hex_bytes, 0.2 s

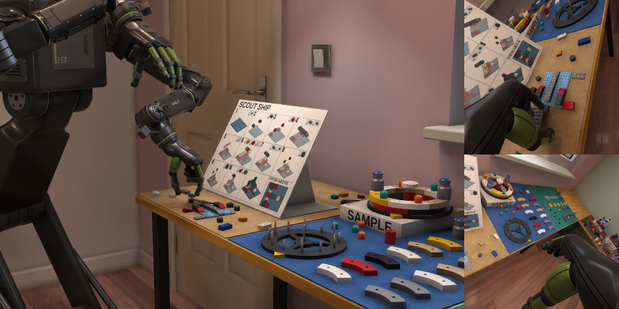R -169 69 1323, 0 100 0, 88 0 -47, 96, tips 15 -12 123, 21 106 124, 4 106 125, -13 107 122, -28 104 102. L -121 370 1551, 1 100 0, -98 1 22, 23, tips 15 -20 125, 15 -73 125, 6 -43 74, -10 -40 66, -22 -39 60. Base. Camera 416, 0 17 98, 100 1 0

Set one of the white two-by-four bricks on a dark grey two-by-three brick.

8008008008008008000008008008008008008008008008008008008008008008007528E38008048029A9C30800800800800800800800800800800800800800800800800800800
